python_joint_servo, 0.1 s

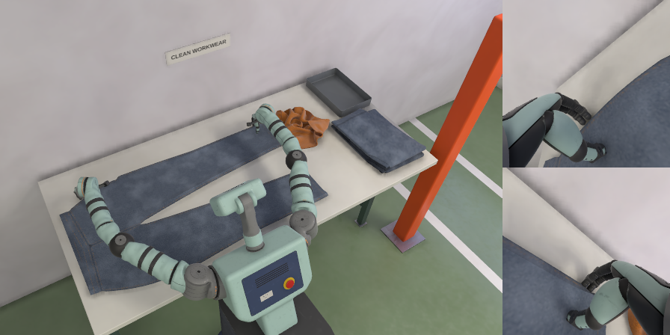R joints 116 60 -80 35 105 -72 41, 814 -415 13, 0 1 -100, 95 -30 -1, 40, tips 13 13 104, 18 66 105, 4 67 105. L joints 110 65 -68 41 97 -77 45, 796 448 14, 0 0 -100, -94 -35 0, 42, tips 13 -12 104, 18 -67 106, 3 -67 105. Torso joints 41. Base. Camera -541 490 1554, 55 -36 -75, -52 -85 3
right.servo_j([2.021, 1.048, -1.390, 0.613, 1.830, -1.264, 0.721])
right.gripper.move(0.040)
right.move_thumb(0.013, 0.013, 0.104)
right.move_index(0.018, 0.066, 0.105)
right.move_middle(0.004, 0.067, 0.105)
left.servo_j([1.925, 1.138, -1.185, 0.718, 1.695, -1.342, 0.792])
left.gripper.move(0.042)
left.move_thumb(0.013, -0.012, 0.104)
left.move_index(0.018, -0.067, 0.106)
left.move_middle(0.003, -0.067, 0.105)
torso.move(0.041)
base.move(0.000, 0.000, 0.000)

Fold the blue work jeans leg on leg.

right.servo_j([2.016, 1.063, -1.394, 0.643, 1.820, -1.253, 0.736])
right.gripper.move(0.010)
right.move_thumb(0.015, 0.037, 0.099)
right.move_index(0.018, 0.051, 0.103)
right.move_middle(0.004, 0.058, 0.104)
left.servo_j([1.919, 1.148, -1.187, 0.742, 1.689, -1.337, 0.804])
left.gripper.move(0.029)
left.move_thumb(0.014, -0.024, 0.102)
left.move_index(0.018, -0.060, 0.105)
left.move_middle(0.003, -0.063, 0.104)
